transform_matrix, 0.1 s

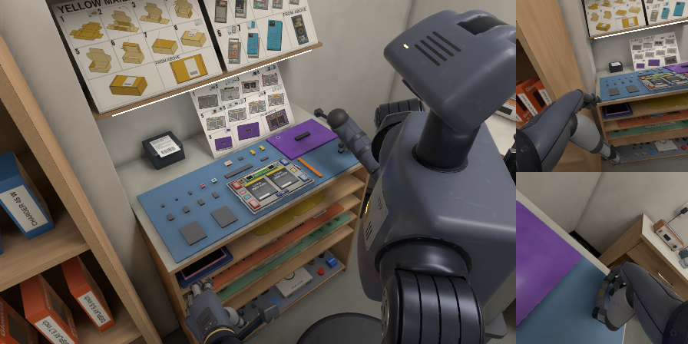R 153 -615 7, 0 0 -100, -59 -80 0, 6, tips 18 31 107, 18 61 108, 7 43 69, -10 40 62, -21 39 56. L 391 145 145, -4 -56 -83, -84 46 -27, 96, tips 15 12 123, 21 -106 124, 4 -106 125, -13 -107 122, -28 -104 102. Camera 219 468 817, 20 -73 -66, -97 -23 -4
right matrix: 0.805 -0.594 -0.001 0.153 -0.594 -0.805 -0.001 -0.615 0.000 0.001 -1.000 0.007; gripper: 0.006; thumb: 0.018 0.031 0.107; index: 0.018 0.061 0.108; middle: 0.007 0.043 0.069; ring: -0.010 0.040 0.062; little: -0.021 0.039 0.056
left matrix: -0.537 -0.843 -0.035 0.391 -0.689 0.463 -0.557 0.145 0.486 -0.275 -0.830 0.145; gripper: 0.096; thumb: 0.015 0.012 0.123; index: 0.021 -0.106 0.124; middle: 0.004 -0.106 0.125; ring: -0.013 -0.107 0.122; little: -0.028 -0.104 0.102

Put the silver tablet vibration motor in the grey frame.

right matrix: 0.805 -0.594 -0.001 0.153 -0.594 -0.805 -0.001 -0.616 0.000 0.001 -1.000 0.007; gripper: 0.000; thumb: 0.018 0.036 0.104; index: 0.019 0.055 0.106; middle: 0.007 0.043 0.066; ring: -0.010 0.040 0.059; little: -0.021 0.040 0.054
left matrix: -0.536 -0.843 -0.035 0.391 -0.690 0.462 -0.557 0.145 0.486 -0.274 -0.830 0.145
